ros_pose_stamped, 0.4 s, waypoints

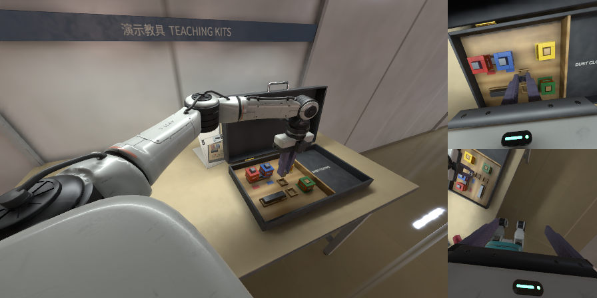R 426 -111 1235, 0 0 -100, 0 -100 0, 128. L 591 235 879, -1 0 -100, 94 -34 -1, 19. Base. Head 49 36. Camera 128 66 1295, 54 61 -58, 75 -66 0
right_pose: {position: {x: 0.4260, y: -0.1110, z: 1.2346}, orientation: {x: -1.000, y: 0.000, z: -0.001, w: 0.001}}
right_gripper: {position: 0.1280}
left_pose: {position: {x: 0.5910, y: 0.2353, z: 0.8790}, orientation: {x: -0.820, y: -0.572, z: 0.004, w: 0.001}}
left_gripper: {position: 0.0193}
base: {forward: 0.0000, left: 0.0000, turn_left: 0.000}
head: {pan: 0.852, tilt: 0.620}

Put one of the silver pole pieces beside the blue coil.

right_pose: {position: {x: 0.4260, y: -0.1108, z: 1.2344}, orientation: {x: -1.000, y: 0.000, z: -0.001, w: 0.001}}
left_pose: {position: {x: 0.5937, y: 0.2369, z: 0.8760}, orientation: {x: -0.819, y: -0.573, z: 0.001, w: 0.000}}
left_gripper: {position: 0.0126}
base: {forward: -0.0005, left: 0.0000, turn_left: 0.000}
